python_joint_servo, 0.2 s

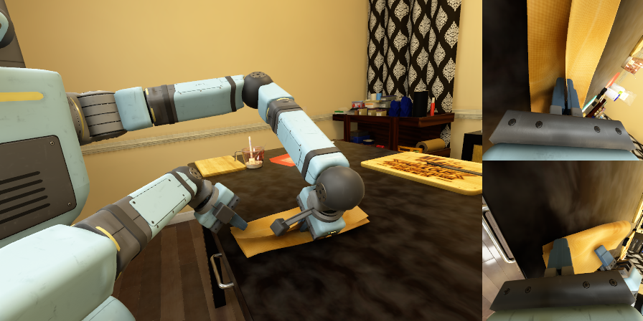R joints 71 -22 -99 85 -144 65 -25, 366 366 20, 40 54 -74, 44 60 67, 0. L joints 97 46 -122 97 92 -105 91, 521 408 17, -45 50 -74, -50 55 67, 2. Torso joints 296. Camera 645 -96 310, -47 85 -24, 88 46 -10
right.servo_j([1.248, -0.384, -1.735, 1.487, -2.520, 1.132, -0.436])
right.gripper.move(0.000)
left.servo_j([1.689, 0.810, -2.127, 1.694, 1.608, -1.831, 1.585])
left.gripper.move(0.002)
torso.move(0.296)

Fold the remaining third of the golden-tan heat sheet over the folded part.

right.servo_j([1.232, -0.390, -1.746, 1.467, -2.528, 1.119, -0.439])
left.servo_j([1.682, 0.812, -2.129, 1.688, 1.604, -1.819, 1.579])
left.gripper.move(0.000)
torso.move(0.295)
